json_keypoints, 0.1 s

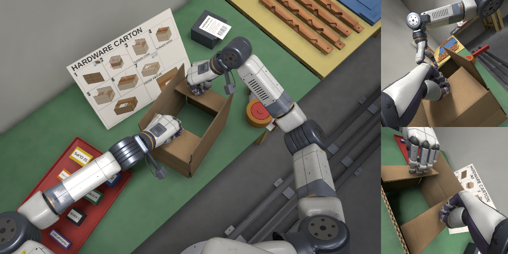R 619 -187 1041, -2 -3 -100, 40 92 -3, 0, tips 14 40 124, 21 49 125, 4 50 125, -13 51 121, -28 53 109. L 512 -60 1038, 14 -31 -94, -39 86 -35, 0, tips 15 -42 124, 21 -52 125, 4 -49 125, -13 -51 121, -27 -53 110. Base. Camera 142 44 2030, 35 -14 -93, -39 -92 0
{"right": {"points": [621.1, -183.6, 1161.0, 615.2, -196.3, 1041.4, 623.2, -178.0, 1040.7], "thumb": [14.2, 39.9, 124.1], "index": [21.3, 48.8, 124.9], "middle": [4.1, 49.5, 124.8], "ring": [-12.8, 51.1, 121.5], "little": [-27.7, 52.6, 108.9]}, "left": {"points": [494.7, -22.8, 1150.6, 508.2, -51.9, 1034.5, 515.9, -69.0, 1041.5], "thumb": [14.8, -41.5, 123.8], "index": [21.1, -52.4, 125.1], "middle": [4.2, -49.1, 124.5], "ring": [-12.5, -50.5, 121.3], "little": [-27.0, -52.9, 109.6]}, "base": [0.0, 0.0, 0.000]}

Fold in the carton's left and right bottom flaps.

{"right": {"points": [614.0, -171.8, 1139.0, 608.7, -184.8, 1019.4, 615.7, -166.1, 1018.7], "thumb": [15.1, 44.5, 123.1], "index": [21.5, 49.9, 125.3], "middle": [4.2, 48.4, 124.5], "ring": [-12.8, 51.8, 121.5], "little": [-27.7, 53.2, 108.9]}, "left": {"points": [491.9, -23.2, 1129.8, 506.0, -51.1, 1013.5, 514.7, -67.9, 1020.4], "thumb": [14.8, -44.4, 122.9], "index": [21.1, -51.2, 125.0], "middle": [4.2, -49.7, 124.8], "ring": [-12.6, -50.7, 121.4], "little": [-27.1, -53.6, 109.5]}, "base": [0.1, -0.1, 0.000]}
